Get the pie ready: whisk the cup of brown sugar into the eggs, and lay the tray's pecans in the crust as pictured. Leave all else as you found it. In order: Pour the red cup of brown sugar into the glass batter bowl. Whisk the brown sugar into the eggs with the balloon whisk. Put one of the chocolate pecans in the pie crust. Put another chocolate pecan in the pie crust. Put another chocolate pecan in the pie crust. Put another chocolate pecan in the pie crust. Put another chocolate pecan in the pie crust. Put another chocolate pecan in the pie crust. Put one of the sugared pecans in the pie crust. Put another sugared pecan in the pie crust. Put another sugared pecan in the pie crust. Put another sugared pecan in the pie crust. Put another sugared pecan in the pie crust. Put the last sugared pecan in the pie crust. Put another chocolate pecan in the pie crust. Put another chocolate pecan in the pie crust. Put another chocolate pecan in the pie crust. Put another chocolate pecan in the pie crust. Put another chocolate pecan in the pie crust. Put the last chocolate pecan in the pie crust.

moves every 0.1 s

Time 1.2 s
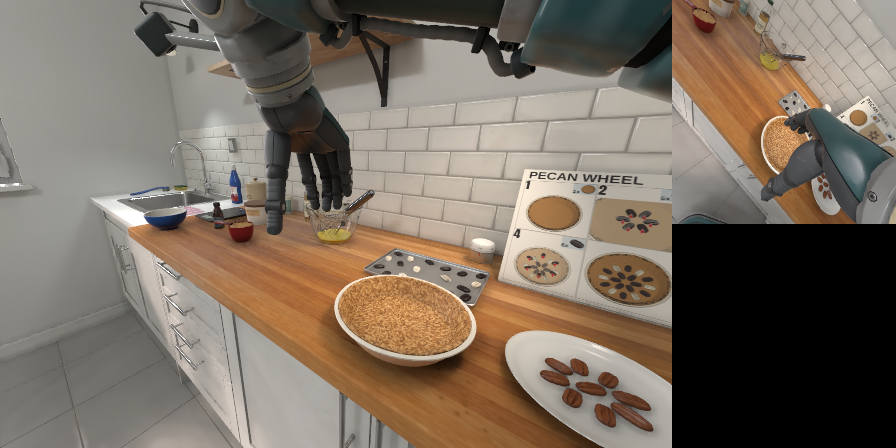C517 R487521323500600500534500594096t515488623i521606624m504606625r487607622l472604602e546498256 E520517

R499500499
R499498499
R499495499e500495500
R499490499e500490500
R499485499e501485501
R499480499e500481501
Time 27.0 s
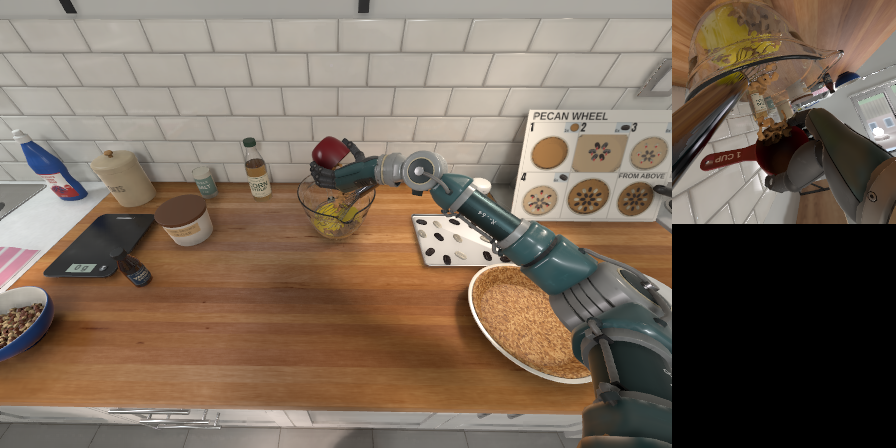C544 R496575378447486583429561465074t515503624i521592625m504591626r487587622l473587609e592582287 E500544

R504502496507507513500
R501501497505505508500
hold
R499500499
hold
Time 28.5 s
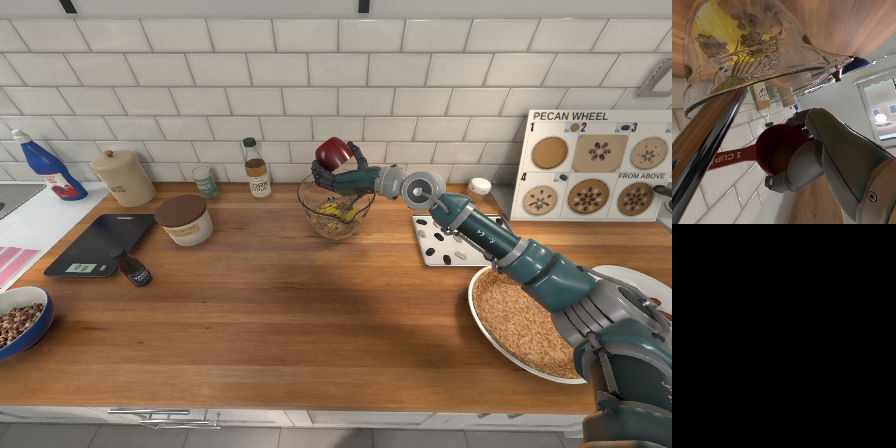C544 R497576378455474586420554474074t515503624i521592625m504591626r487587622l473587609e593587284 E500544

R496498500497496493500
R493497501494493487500
R490496501491490481500
R488497502490487477500
R486497502490486472500
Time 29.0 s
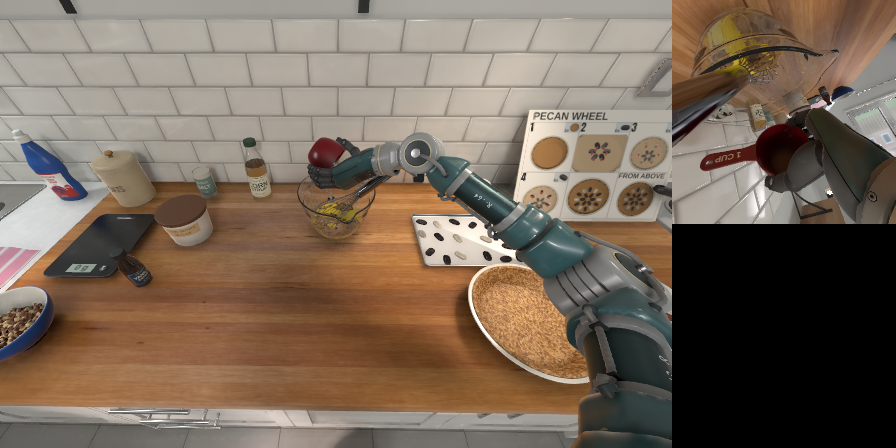C544 R493576379437500578444570455074t515503624i521592625m504591626r487587622l473587609e589577291 E500544

R483497501490485470500
R483498499491485468500
R483499497492484468500
R484500496494484467500
R484500494497484467500
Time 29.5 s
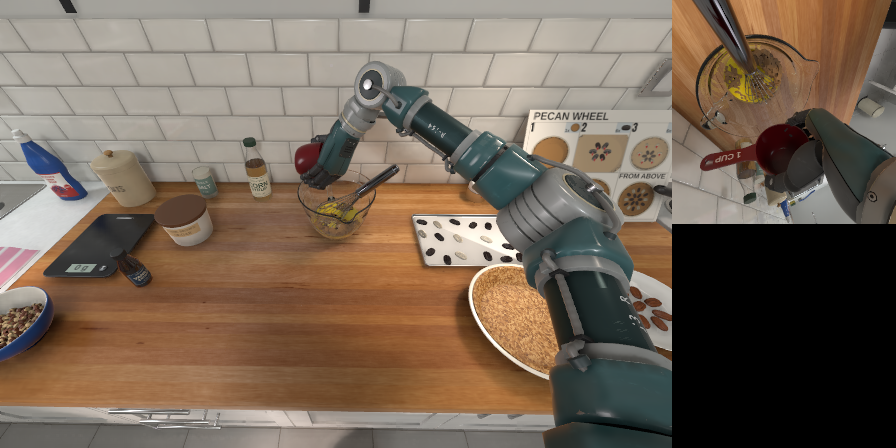C544 R485578377432548556504578438074t515503624i521592625m504591626r487587622l473587609e569556305 E500544

R483501490500484468500
R482502486504482469500
R479504481509479473500
R476504477513476478500
R475505473516473484500
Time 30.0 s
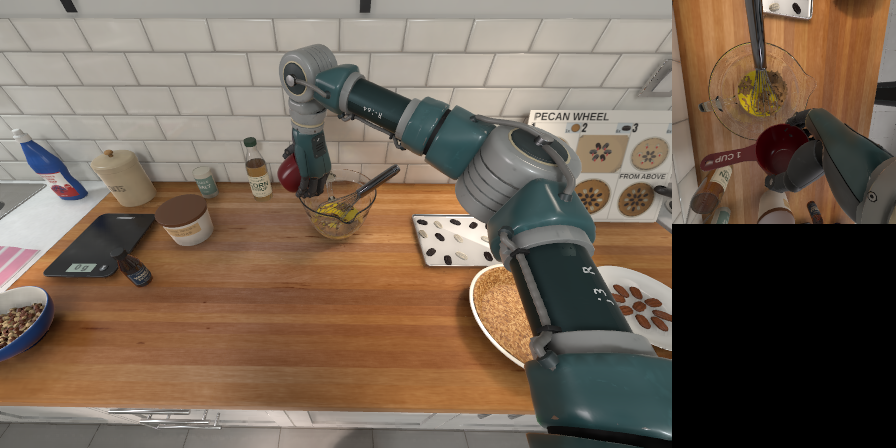C544 R475580368443571542559571461074t515503624i521592625m504591626r487587622l473587609e551543309 E500544

R474505471518471488500
R473508470519471490500
R472509470519471490500
R472512470518470490500
R472514470518470490500
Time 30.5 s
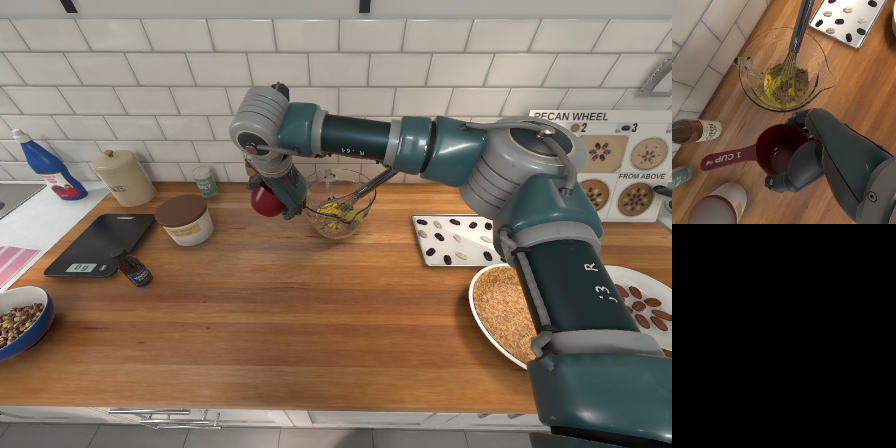C544 R463584355437569535577562516074t515503624i521592625m504591626r487587622l473587609e551541309 E500544

R472516470518470491500
R472518470518471491500
R473520470518471491500
R472523470519470490500e487499501
R472525470519470490500
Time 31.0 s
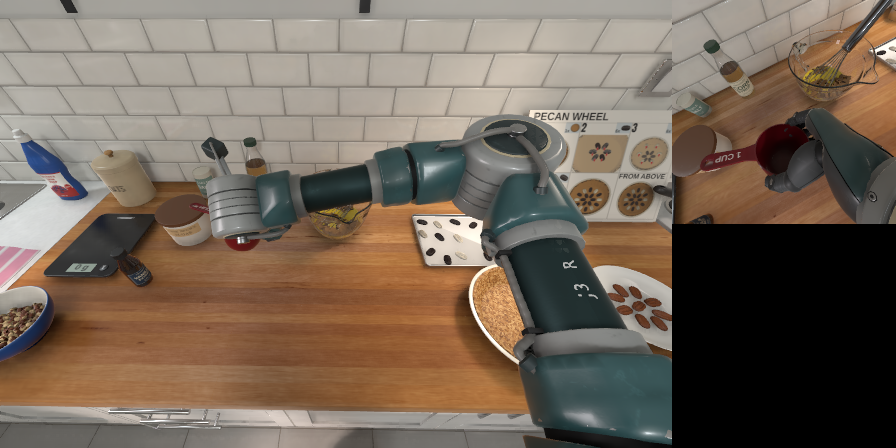C544 R447595338433571522558531575074t515502624i521592625m504591626r487587622l473587609e546541309 E500544

R472527470518471491500
R474530472517473492500
R477532475515476492500
R483532481512482494500
R488531487508488496500
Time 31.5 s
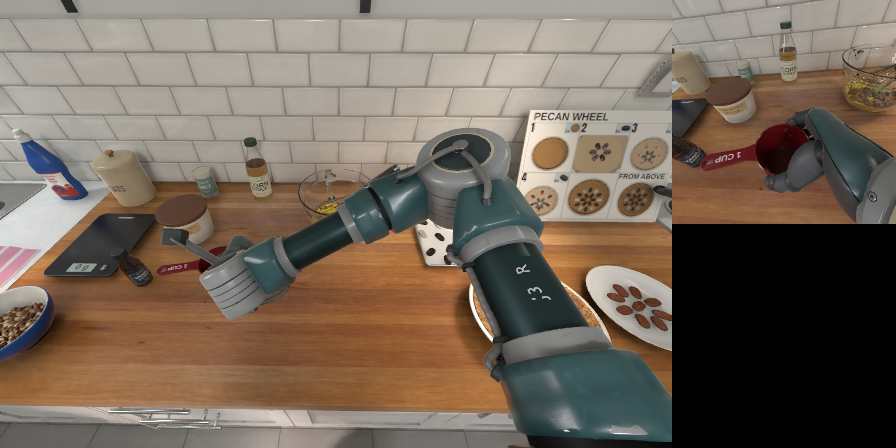C544 R436611325436575514523502597074t515502624i521592625m504591626r487587622l473587609e537545310 E500544

R494527493504494498500
R498519497
R500510499
R500503499500500500500
R500500499
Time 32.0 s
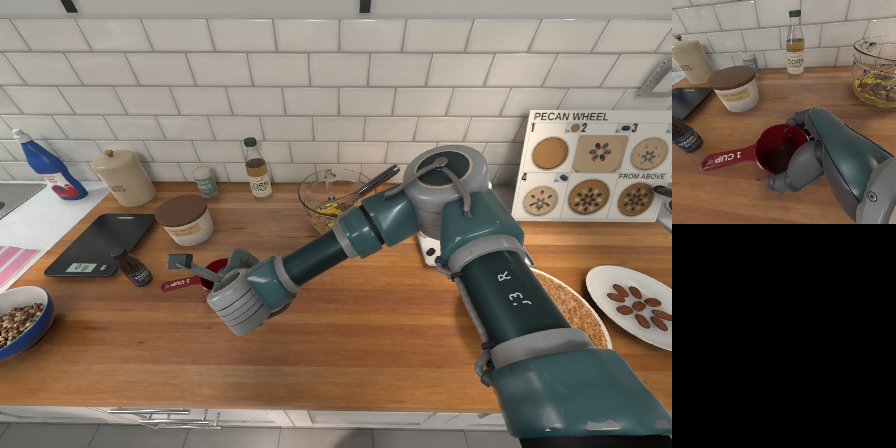C544 R435618324436576513520499598074t515502624i521592625m504591626r487587622l473587609e534551311 E500544

hold
hold
hold
R500499500
R501500500
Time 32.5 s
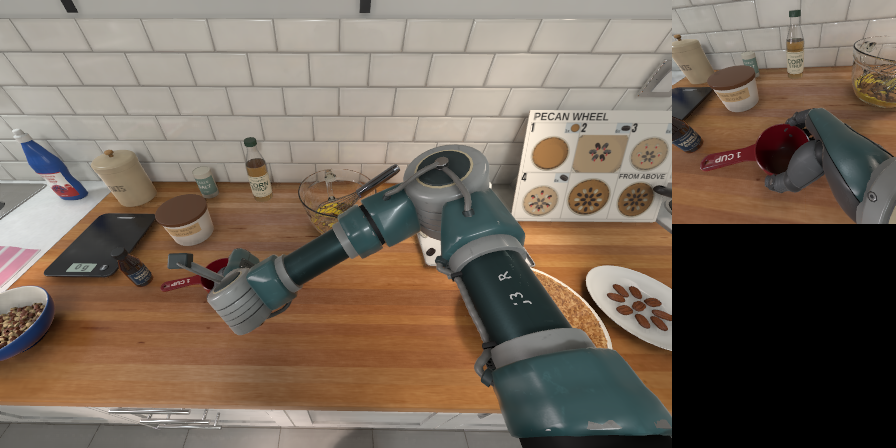C544 R435618324436576513520500598074t515502624i521592625m504591626r487587622l473587609e534551311 E500544

R501500500
hold
hold
Rt500515500i500491500m500495499
Rt500505500i500497500m500498500r500499500
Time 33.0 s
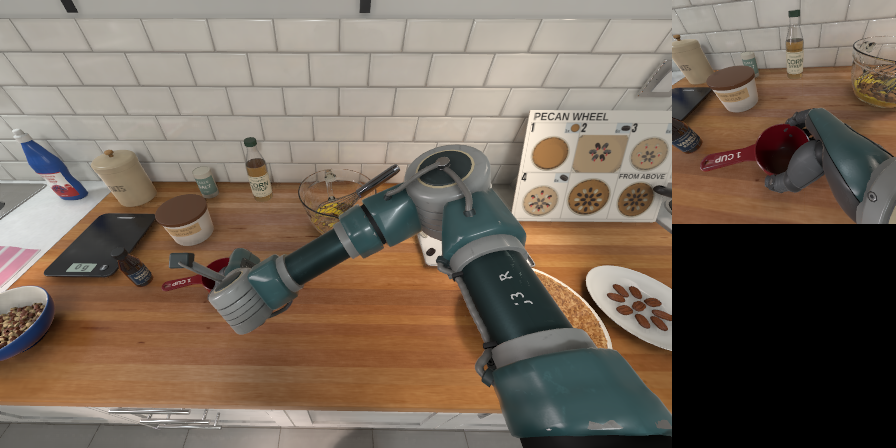C544 R435619325436576513520500598074t515502624i521592625m504591625r487586622l473587609e535551311 E500544

Rt500499500i500501500m500501500r500501500
Rt500499500i500502500m500502500r500502500l500502500
Rt500499500i500502500m500502500r500503500l500501500
Rt500499500i500502500m500503500r500503500l500502500
Rt500494500i500505500m500505500r500507500l500506498
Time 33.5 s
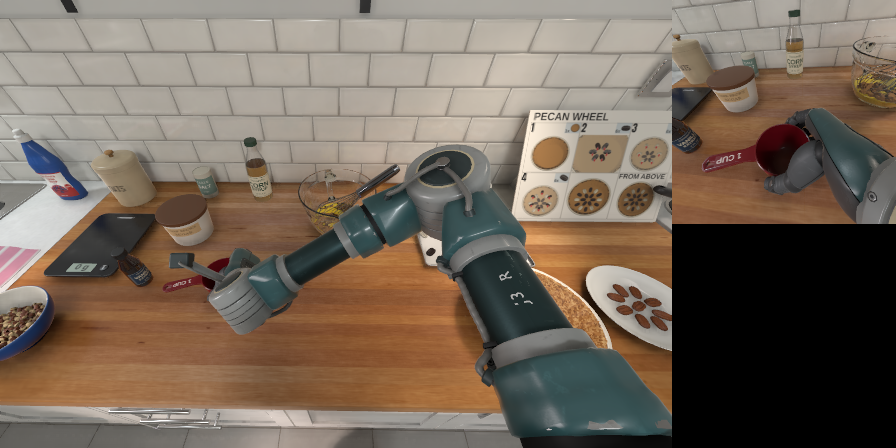C544 R435619325436576513520500598081t515499624i521596625m504594625r487590622l472589609e535551311 E500544

Rt500489500i500510500m500509500r500514500l500514494
Rt500492500i500507500l500512495
Rt500497500i500502500
R500498499
R503489498t500502501
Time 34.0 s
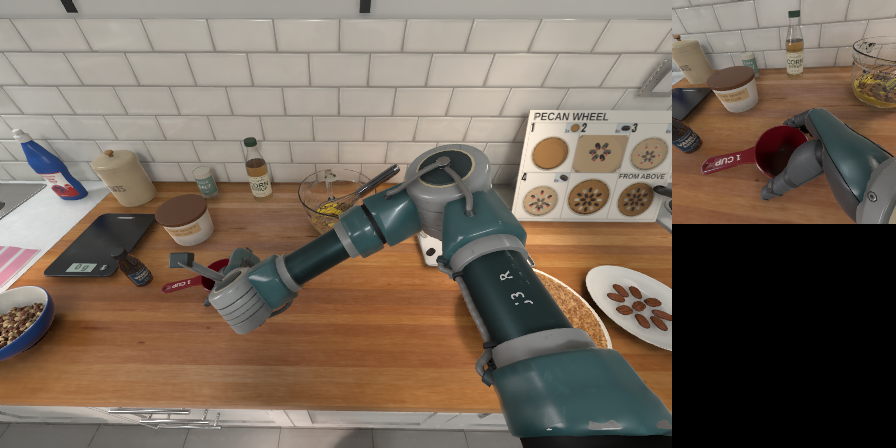C544 R435618325436576513520500598096t515489623i521602625m504603625r487603622l472602603e535550311 E500544

R508478498t500503501i499500500
R514465498500502501500t500503501e516473497
R521457499500504502500t500501500i500502499
R530453503500510505500
R538453508500516507500
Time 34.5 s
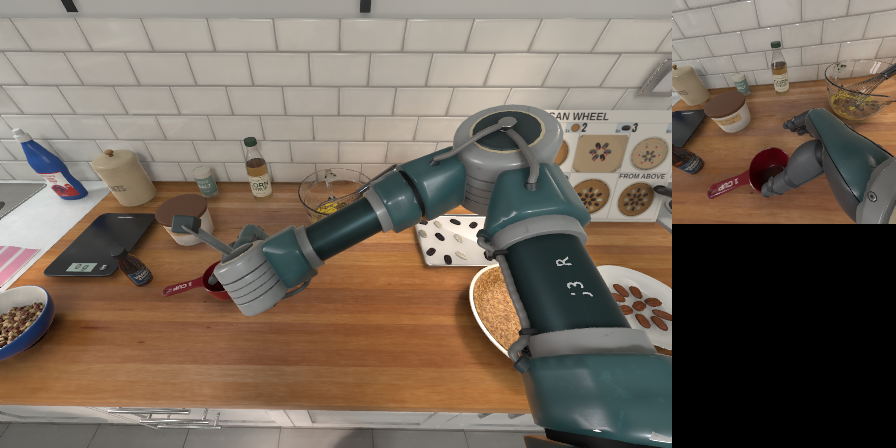C544 R447598326434572520530501595094t515492624i521599626m504603625r487603622l472602603e545538309 E500544

R544456513500521510500
R547459517499525512500
R549463519499528513500
R549465520499529513500
R549469520500529513500e528493490
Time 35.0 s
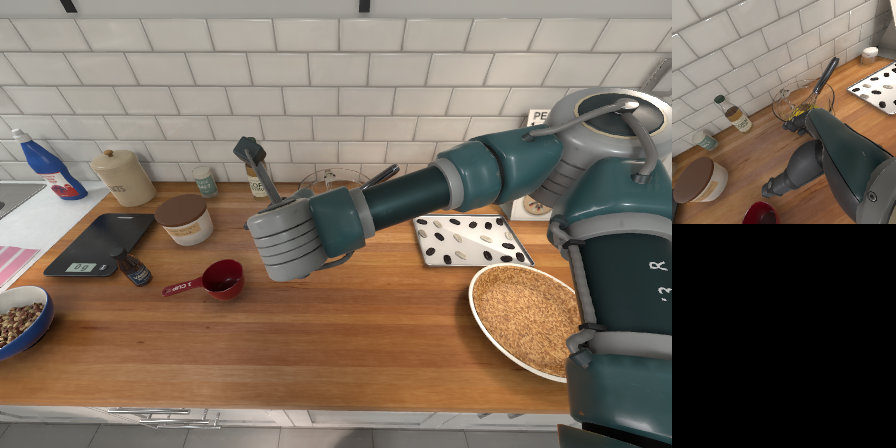C544 R471577336436559549568513573094t515491624i521598627m504603625r487603622l472602603e563532304 E500544

R549472521500529514500e526496490
R549478521500530514500e524499491
R550483521499530514500
R549485521499530513500
R549486521499530513500
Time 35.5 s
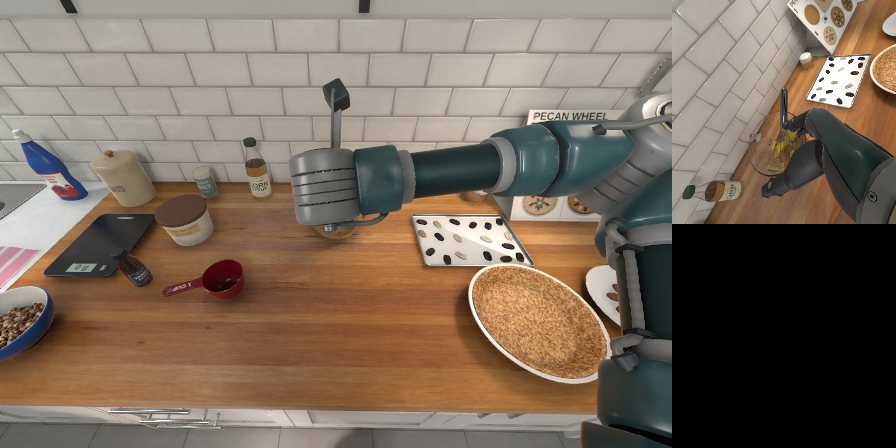C544 R498567349457546578589534530094t515491624i521598627m504603625r487603622l472602603e575532299 E500544

R548490521500530513500e516497491
R548494521500529514500e515495490
R548499521500529514500e513499492
R548504522499529514500e511497492
R547508523499530513500e508500495
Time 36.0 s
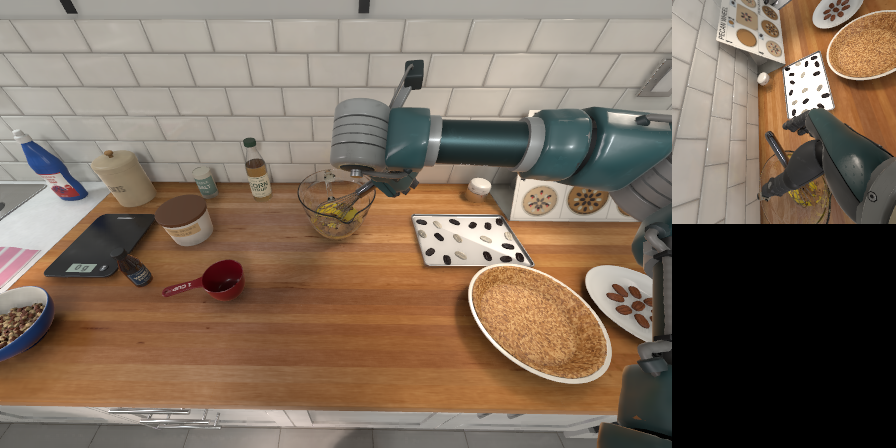C544 R525566361491540591581556483094t515491624i521598627m504603625r487603622l472602603e582531295 E500544

R543510522499529513500e505507499
R525521518499526512500
R505529513500521510500
R486529506500512505500
R479523500
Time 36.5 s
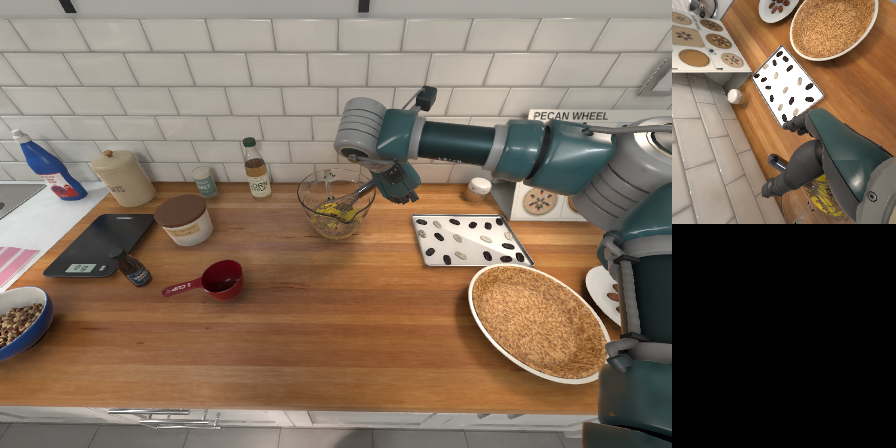C544 R532578369517542589560568457094t515491624i521598627m504603625r487603622l472602603e578537298 E500544

R484512497500501500500
R494504498
hold
hold
R501504507t500505501i500504499m500497500r500497500l500498501
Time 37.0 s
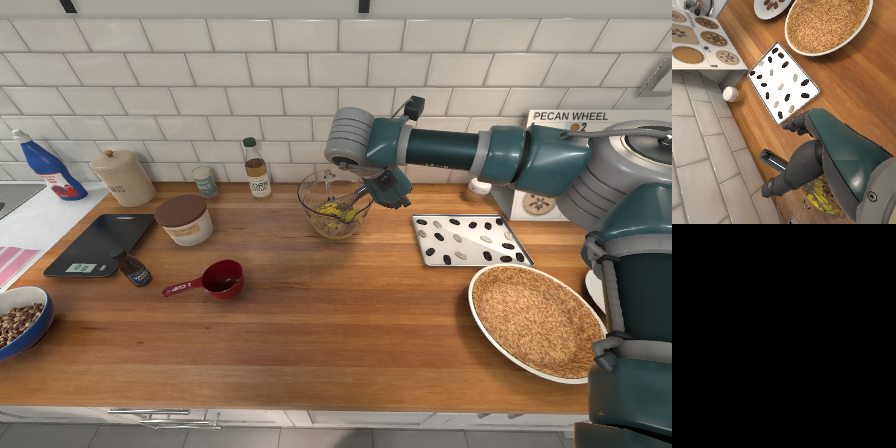C544 R530580369517542589559568457094t515491624i521598627m504603625r487603622l472602603e576539301 E500544

R503508516t500510501i500498499m500492500r500492500l500494503
R504513524t500513500i500494499m500488500r500488500l500492504
R505514528500501499500t500511500i500491499m500488500r500488500l500493503
R505514530t500510499i500491499m500488500r500488500l500492503
R505514530t500511500i500489500m500488500r500488500l500491502
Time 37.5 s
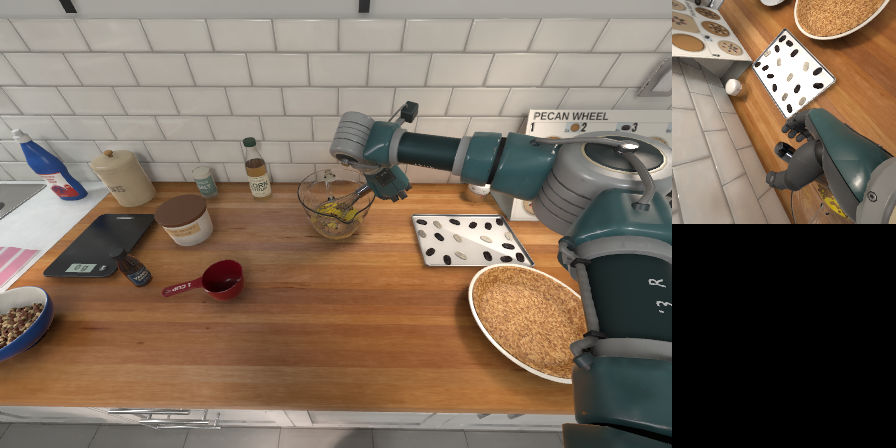C544 R533587383519542589559567455063t515509624i521588625m504585625r487586622l472591609e572543303 E500544

R505513527t500506500i500488500m500495500r500495500l500492501
R504511523t500504500i500495500m500495500r500495500l500494500
R503509517t500498500m500499500l500495500
R502506513t500506500i500498500m500497500
R501503506t500501500
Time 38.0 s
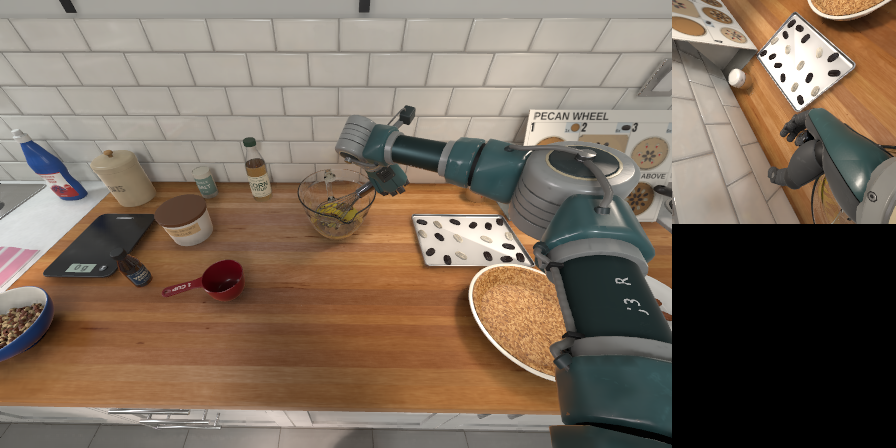C544 R535592393518542589559567456051t515513624i521580625m504579625r487579622l472581609e567547305 E500544

Rt500505500
Rt501512498i500493499m500496499
R499499499t499500500i501500500m500499500
Rt500497500i500494500m500494500r500493500l500493500
Ri501494501m499493502r498494502l499487500
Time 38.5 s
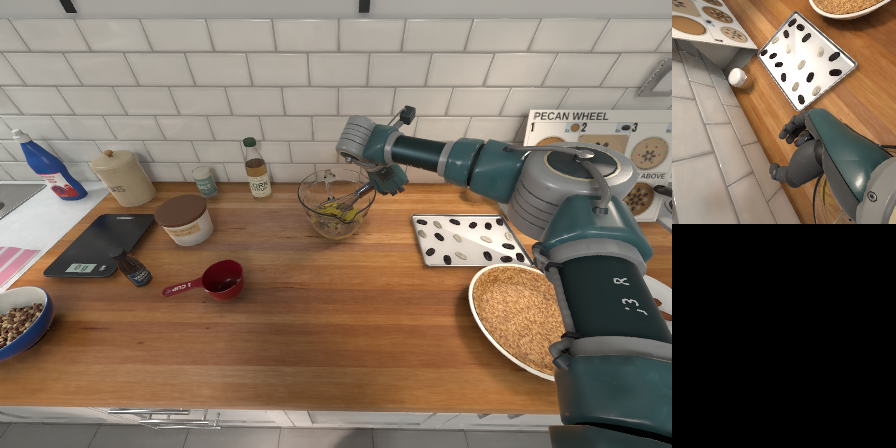C544 R536592393518542589560567456041t515518624i521573625m504574625r487575622l472577609e566547306 E500544

Rt500497500i501486497m500487496r499487497l499487500
Ri501486496m501487495r500487497l500488499
Ri500487496m501487495r501487496l502488498
Ri499487495m501488494r501488495l503489497
Ri499488494m500488493r502488494l504489497
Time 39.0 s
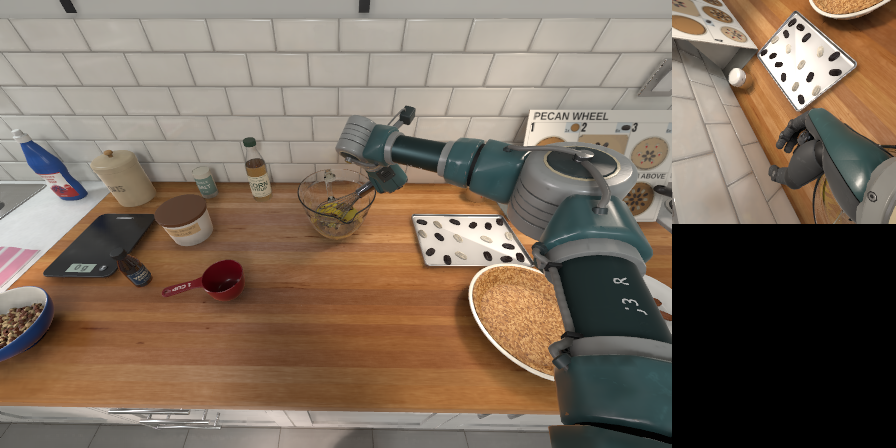C544 R535592393518542589560567456022t515516624i521552619m505554618r487556616l474556607e566547306 E500544

Ri499488493m500489492r502488494l504490496
Ri499489493m500490492r502489493l504490495
Ri498489492m501490491r501490493l504491495
Ri499490492m500491491r501490492l503491494
Ri499493493m500492491r501491492l503491494
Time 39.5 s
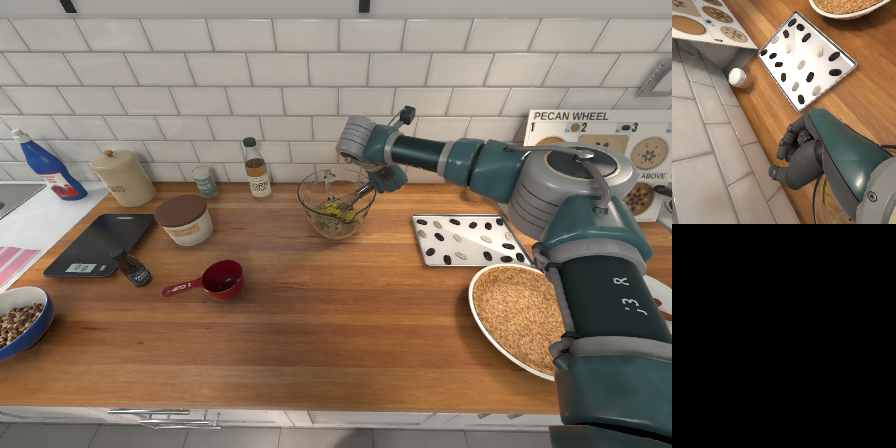C544 R535592393518542589560567456005t515516624i520534607m505537604r490538605l479541599e566547306 E500544

Ri499496494m500492490r501491491l504492493
Ri499498495m500493490r501492491l505493493
Ri500498496m500494490r501493490l504493492
R498499498i500498496m500495491r501493490l504494492
Ri500499496m500497492r501494490l504495493
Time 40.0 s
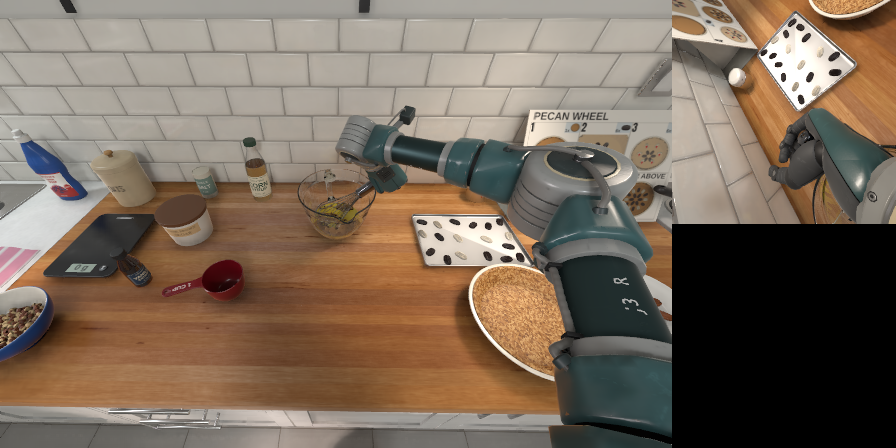C544 R535592393518542589560567456000t515516624i519530599m505527589r492526590l481529588e566547306 E500544

Ri500499496m500499494r501496491l504497494
R498499499i500500496m500501495r500498493l503499495
Ri500500496m500501496r500499494l503499495
Ri500500496m500501496r499500495l503500496
Ri500500496m500502496r499501496l503500496
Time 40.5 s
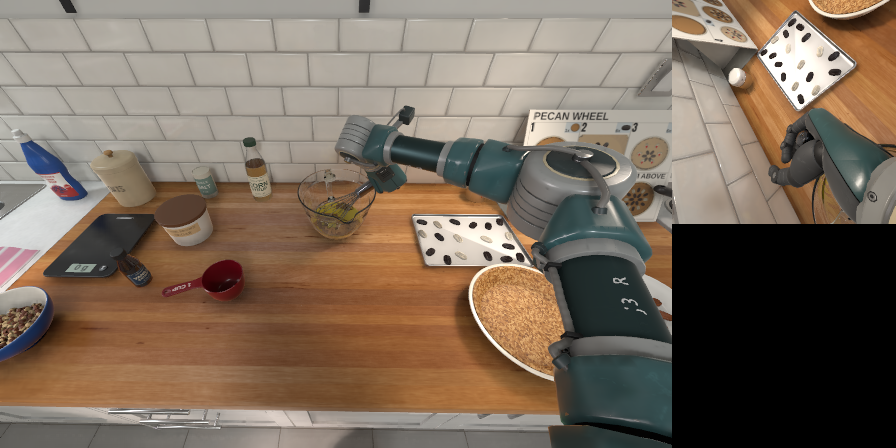C544 R535592393518542589560567456000t515516624i519530592m505528580r492523580l482526580e566547306 E500544

Ri500500496m500502496r499501496l503501496
Ri500500496m500502497r500501496l503501496
Ri500500496m500502496r500501496
Ri500500496m500502496r499502496l503501496
Ri500500496m500502496r499502497l503501496
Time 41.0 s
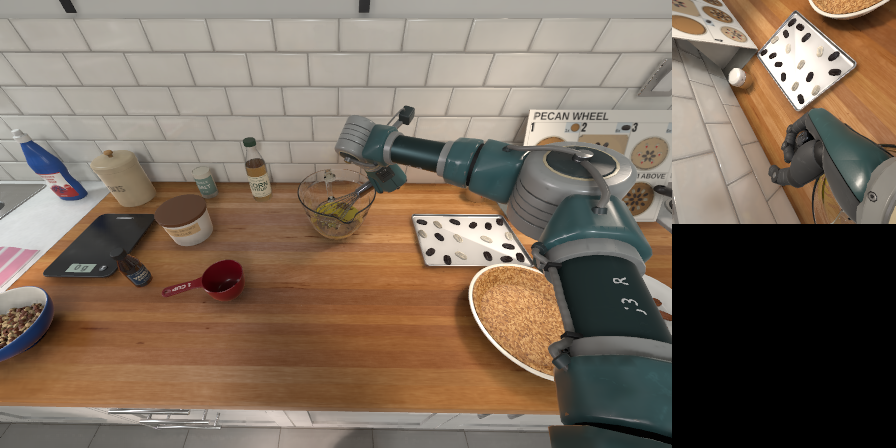C544 R535592393518542589560567456000t515516624i519530586m505531574r492526573l482527575e566547306 E500544

Ri500501496m500502496r499502497l503501496
Ri500501496m500502496r499502497l502501496
Ri500501496m500502497r499502497l502501496
Ri500501496m500503497r499502497l501501496
Ri500501496m501503497r499502497l501500495
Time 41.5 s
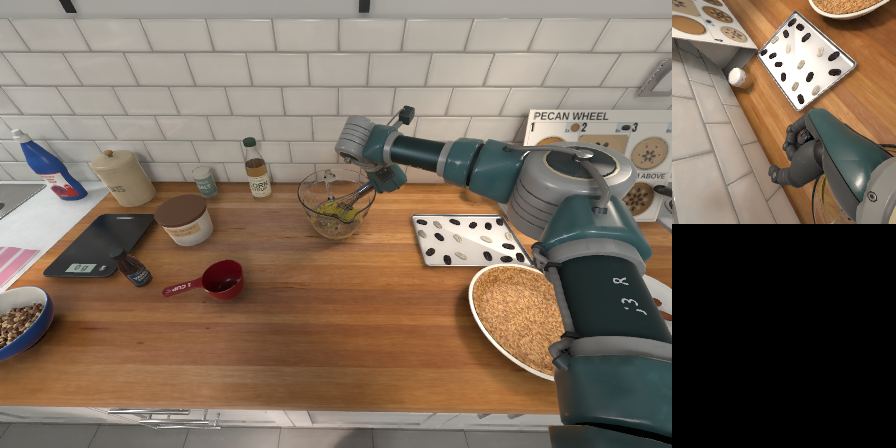C544 R535592393518542589560567456002t515516624i519531579m505535568r492529568l482528569e566547306 E500544

R498498500501499500500i500501496m501503498r499502497l501500495
R497494502501498498500i500502497m501503498r499502497l501501495
R495490505501496496500i500502497m500503498r500503497
R492487507502493494500i501502497m500503497
R490484509503491493500i501502497m499503497r499503498
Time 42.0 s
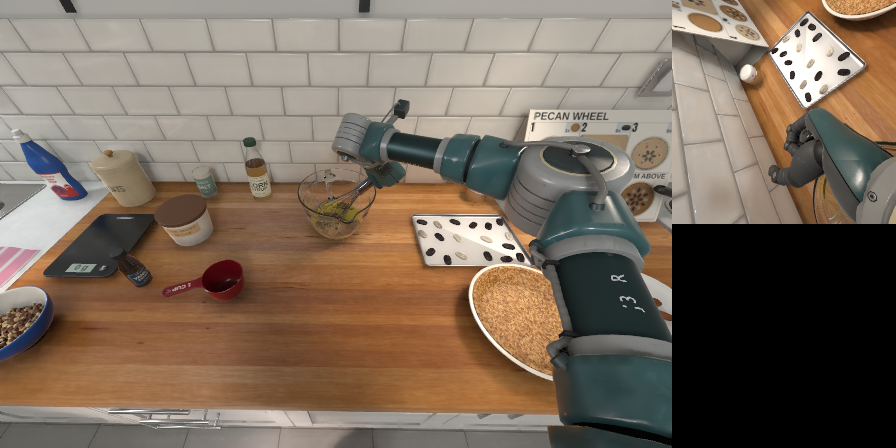C544 R533589396514539591567564462005t515516624i519534573m506539566r491532564l481529564e565545306 E500544

R488481511503490491500i501502496m499502496r499503498
R485479512503489490500m498502496
R482480512504487488500i500502497m499502495r499503497
R481481511504487488500
R480483509504487488500
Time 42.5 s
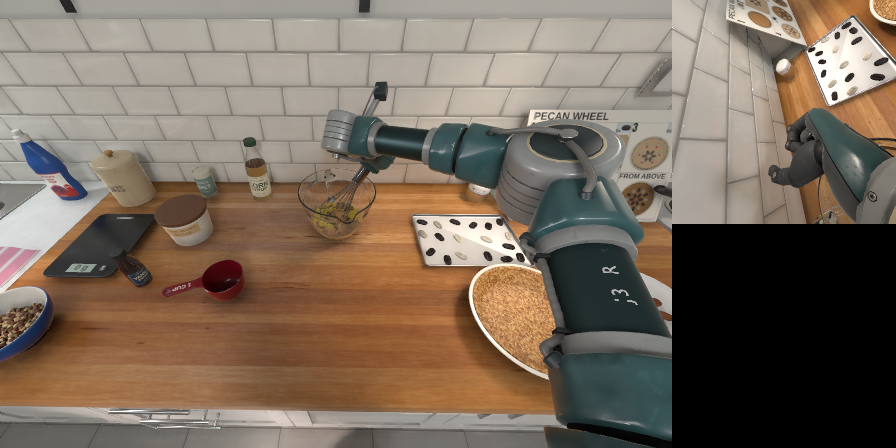C544 R524579403501531595584551482007t515516624i520537569m505540565r490534562l481529564e560541307 E500544

R481486508503488489500
R483488506503489491500
R487492503502492494500
R493496501501496497500
hold
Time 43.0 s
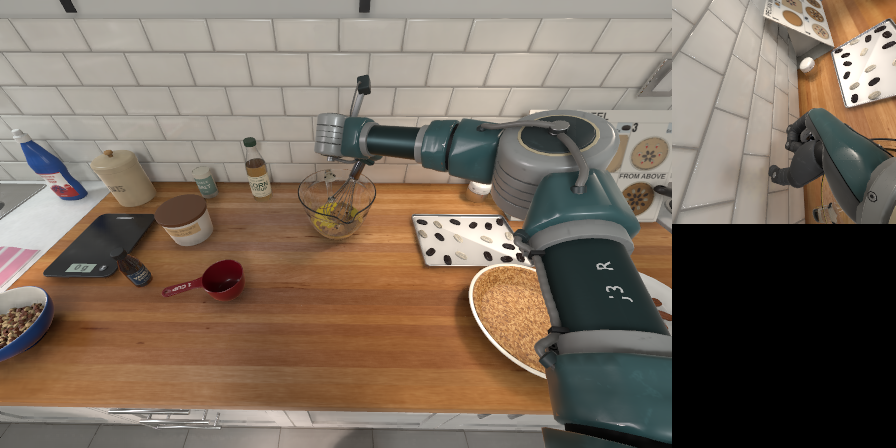C544 R518574406492528596591541496007t515516624i520537569m505540565r490534562l481529564e557539307 E500544

hold
hold
R499499498
hold
hold
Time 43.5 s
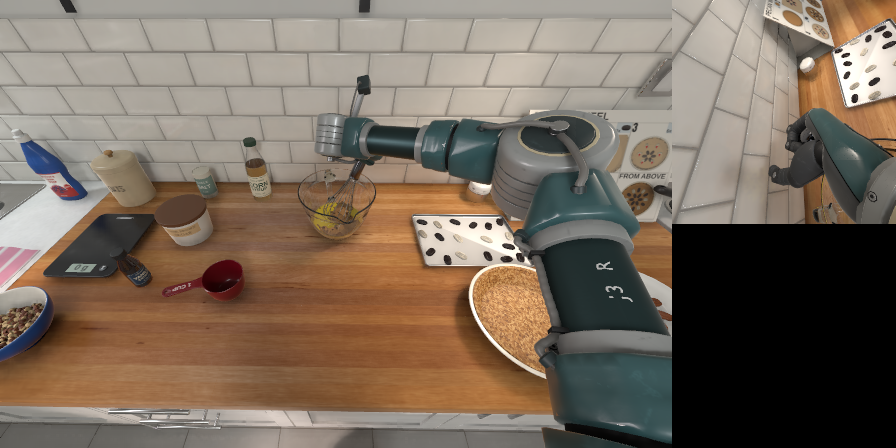C544 R518575405492528596591541496007t515516624i520537569m505540565r490534562l481529564e557539307 E500544

hold
hold
hold
hold
hold
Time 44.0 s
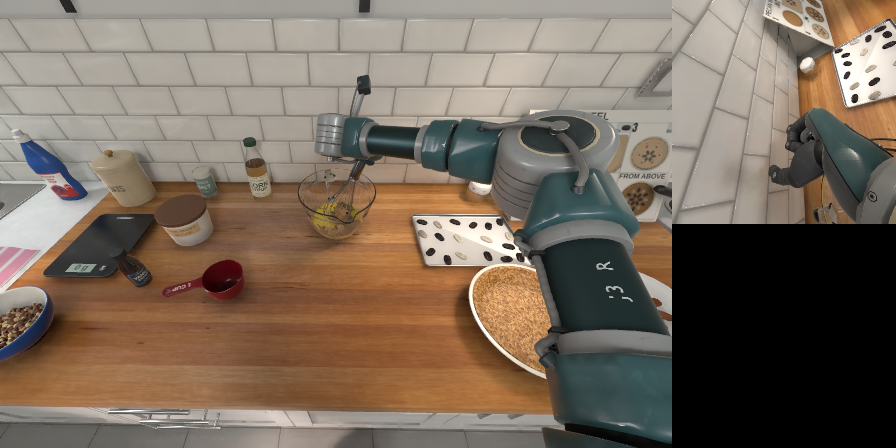C544 R518574405492528596591541496007t515516624i520537569m505540565r490534562l481529564e557539307 E500544

hold
hold
hold
hold
hold
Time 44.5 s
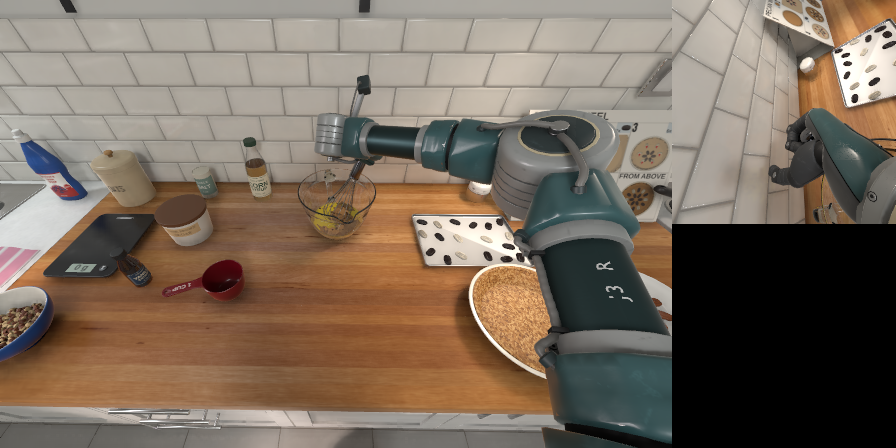C544 R518574405492528596591541496007t515516624i520537569m505540565r490534562l481529564e557539307 E500544

hold
hold
hold
hold
hold
